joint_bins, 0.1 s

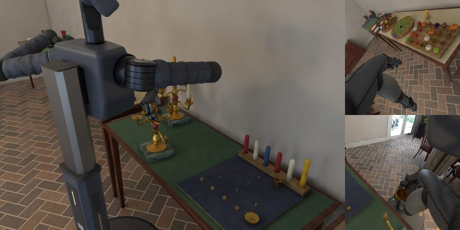R joints 81 18 -102 115 119 -101 -81, 249 -112 297, -3 -42 -91, -99 -13 10, 23, tips 15 27 124, 24 66 125, 6 65 125, -10 42 56, -22 42 51. L joints 103 141 -83 133 68 -81 42, 200 579 423, 0 0 -100, -62 -78 0, 96, tips 15 12 123, 21 -106 124, 4 -106 125, -13 -107 122, -28 -104 102. Torso joints 812. Camera -570 -929 889, 67 59 -45, 65 -76 -3

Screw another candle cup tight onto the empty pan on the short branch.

128 112 131 116 129 127 127 23 128 128 128 128 128 128 128 128 128 128 128 128 128 128 128 128 128 128 128 128 128 128 255 128 128 128 128 128 128 128 128 128 128 128 128 128 128 128 128
